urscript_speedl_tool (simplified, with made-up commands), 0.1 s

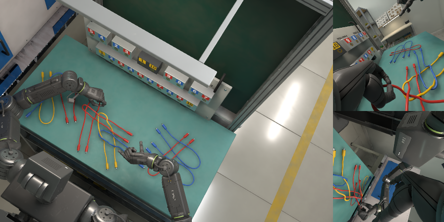R 33 1453 409, -38 41 83, -91 0 -42, 60, tips 13 -11 103, 13 88 104, 5 37 62, -9 33 56, -18 33 51. L -116 1574 641, 19 96 -20, -98 21 6, 0, tips 15 -31 91, 16 -44 93, 5 -38 53, -9 -36 47, -18 -35 43. Base. Camera 1710, 12 92 37, 99 -13 0

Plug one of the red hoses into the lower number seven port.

right: speedl(in_tool([0.000, 0.000, 0.000, 0.00, 0.00, 0.00]), a=5)
right: rq_move(65)
right: set_thumb([0.000, 0.000, 0.000])
right: set_index([0.000, 0.000, 0.000])
right: set_middle([0.000, 0.000, 0.000])
right: set_ring([0.000, 0.000, 0.000])
right: set_little([0.000, 0.000, 0.000])
left: speedl(in_tool([0.143, -0.139, -0.168, 0.50, -0.07, 0.20]), a=5)
left: rq_move(255)
left: set_thumb([0.000, 0.000, 0.000])
left: set_index([0.000, 0.000, 0.000])
left: set_middle([0.000, 0.000, 0.000])
left: set_ring([0.000, 0.000, 0.000])
left: set_little([0.000, 0.000, 0.000])
set_base([0.000, 0.000, 0.00])
